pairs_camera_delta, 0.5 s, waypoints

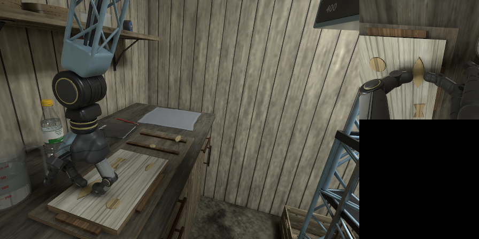R -248 187 520, -10 93 36, -94 -21 26, 22, tips 0 -25 158, 30 111 167, 0 20 161, -30 116 164. Camera 402, 5 -94 -34

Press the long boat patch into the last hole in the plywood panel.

position x=+0 y=+1 z=+1 rotation rx=+0.0 ry=+0.4 rz=+0.3 grip=+3 thumb thumb_x=+0 thumb_y=-2 thumb_z=+0 index index_x=+0 index_y=+0 index_z=+0 middle middle_x=+0 middle_y=+1 middle_z=+0 ring ring_x=+0 ring_y=+1 ring_z=-1
